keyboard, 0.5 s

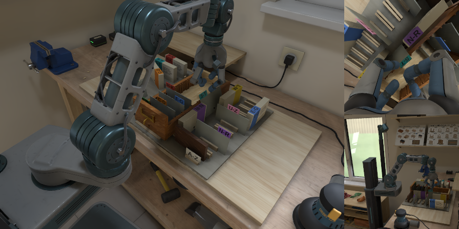R 132 465 705, -1 100 0, -71 0 70, 21, tips 0 -20 158, 21 0 124, 0 20 157, -21 0 124. Base. Camera 604, 1 65 76, 100 -2 0

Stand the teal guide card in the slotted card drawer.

> a1 f13 s1 q2
